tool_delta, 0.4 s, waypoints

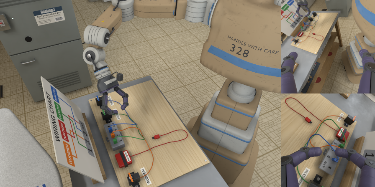R -92 664 538, 39 71 -59, -60 -29 -75, 24, tips 0 -20 130, 0 20 130. L 472 488 430, -71 58 39, 62 26 74, 126, tips 0 75 146, 0 -74 147. Base. Camera 779, -2 72 69, 100 2 0

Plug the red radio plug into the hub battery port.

R550476537518470465501i500500500 L500500500 B500500500
